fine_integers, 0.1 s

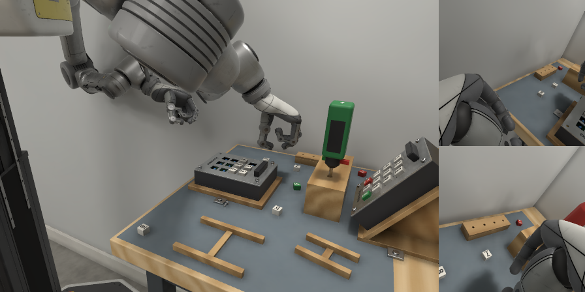R 609 -102 964, 0 8 -100, 99 -12 -1, 9, tips 17 33 123, 18 69 124, 7 47 80, -10 44 71. L 395 81 980, 22 -69 -69, -92 -38 9, 3, tips 17 -36 122, 18 -65 124, 7 -47 81, -11 -44 71. Base. Camera 361 -742 1230, 15 92 -36, 99 -16 1
60861,-10220,96365,-23072,-20422,-856,891,1669,3275,12272,1795,6889,12386,694,4682,7959,-1050,4372,7087,39505,8104,98036,21001,-13497,8215,330,1737,-3648,12196,1850,-6469,12371,686,-4727,8051,-1070,-4354,7128,0,0,0

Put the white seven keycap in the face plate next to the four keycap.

64155,-8662,95268,-26500,-17605,-1117,885,1685,3268,12269,1778,6845,12377,686,4687,7953,-1052,4371,7097,39512,8111,98027,20982,-13487,8226,357,1710,-3597,12177,1851,-6456,12340,677,-4724,8056,-1041,-4355,7189,1,-2,1
